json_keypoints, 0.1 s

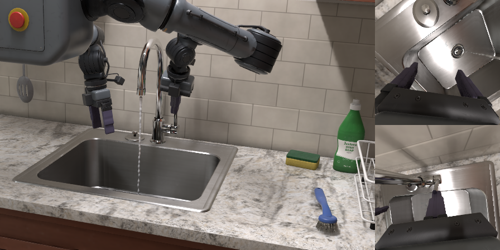R 465 -252 308, 36 14 -92, 5 -99 -13, 0. L 387 -41 242, 0 -17 -99, -70 -70 12, 94. Base. Camera -1044 -649 733, 93 22 -29, 24 -97 5
{"right": {"points": [421.2, -268.3, 418.7, 464.3, -242.1, 309.3, 465.3, -261.9, 306.8]}, "left": {"points": [386.4, -20.4, 360.4, 347.0, -81.2, 249.1, 426.8, -1.0, 235.4]}, "base": [0.0, 0.0, 0.000]}

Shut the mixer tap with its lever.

{"right": {"points": [438.5, -268.5, 421.6, 481.7, -242.3, 312.3, 482.7, -262.1, 309.8]}, "left": {"points": [386.3, -20.5, 360.5, 346.8, -81.4, 249.1, 426.6, -1.1, 235.4]}, "base": [0.0, 0.1, 0.000]}
